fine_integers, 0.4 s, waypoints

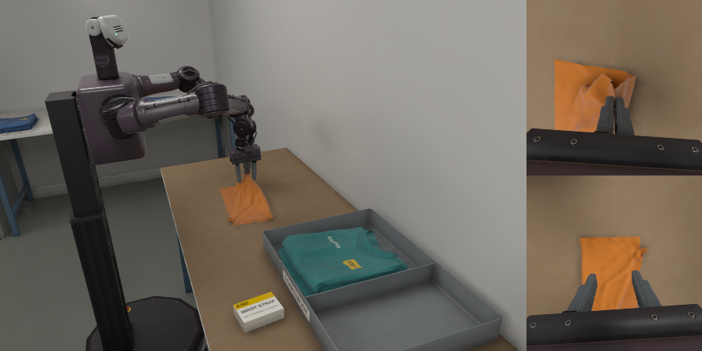R 489 -126 981, 0 0 -100, -100 0 0, 49. L 567 157 885, -7 0 -100, 100 0 -7, 2. Base. Camera 107 -1569 1645, 27 87 -40, 95 -32 -5
48865,-12579,98145,22189,-22222,10,4888,56658,15667,88498,-21865,-21876,780,209,0,0,0

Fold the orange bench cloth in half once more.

48843,-12579,98145,22172,-22259,12,4888,59885,15769,88845,-21779,-21803,978,143,2,8,3
